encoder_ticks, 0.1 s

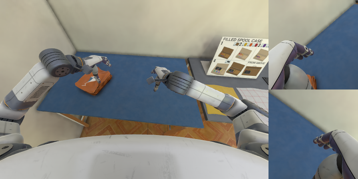R joints 41 46 -56 138 20 -86 71, 467 -118 223, 20 15 -97, 98 3 21, 96, tips 15 -12 123, 21 105 124, 4 107 125, -12 107 121, -28 104 103. L joints 34 54 -29 134 53 -73 36, 477 164 283, 13 -21 -97, -90 38 -21, 96, tips 15 12 123, 21 -101 126, 4 -106 126, -12 -107 122, -28 -104 102. Torso joints 745. Base. Head 0 57. Camera 120 0 663, 54 0 -84, 0 -100 0
2518,2571,1416,3618,2275,1064,2852,96,15,-12,123,21,105,124,4,107,125,-12,107,121,-28,104,103,2438,2666,1722,3574,2652,1220,2463,96,15,12,123,21,-101,126,4,-106,126,-12,-107,122,-28,-104,102,745,0,0,2048,2049,2699

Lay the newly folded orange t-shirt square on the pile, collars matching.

2515,2582,1421,3619,2280,1073,2851,96,15,-12,122,21,105,125,4,107,125,-12,106,122,-28,105,102,2440,2663,1720,3574,2650,1218,2464,96,15,12,123,21,-105,124,4,-106,126,-12,-107,122,-28,-104,102,745,0,0,2048,2049,2698
